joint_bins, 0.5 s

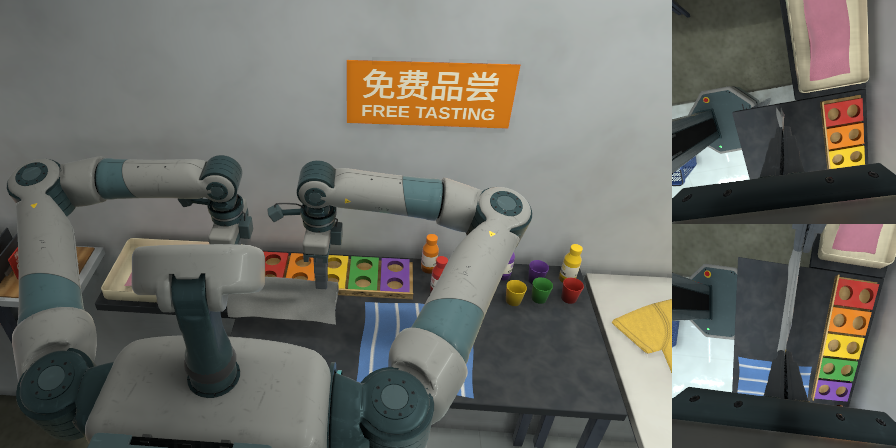R joints 98 30 -82 120 -80 97 2, 491 -91 177, 3 0 -100, 100 -3 3, 2. L joints 103 30 -88 119 102 -92 -3, 497 92 177, 3 0 -100, 100 -3 3, 2. Torso joints 617. Base. Camera -409 -211 1076, 77 7 -63, 8 -100 -1

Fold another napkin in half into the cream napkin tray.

132 92 117 98 96 122 130 0 126 162 124 129 97 132 95 0 129 128 128 128
